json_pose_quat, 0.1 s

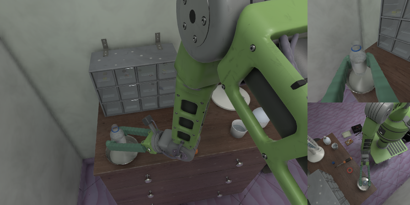R 590 440 123, 34 80 -50, 92 -39 0, 53. Camera 193 227 742, 70 10 -71, 9 -99 -5
{"arm": {"position": [0.590, 0.440, 0.123], "rotation": [0.277, -0.723, -0.475, -0.417], "gripper": 0.053}}

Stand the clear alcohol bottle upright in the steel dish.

{"arm": {"position": [0.590, 0.439, 0.122], "rotation": [0.277, -0.724, -0.475, -0.417], "gripper": 0.050}}
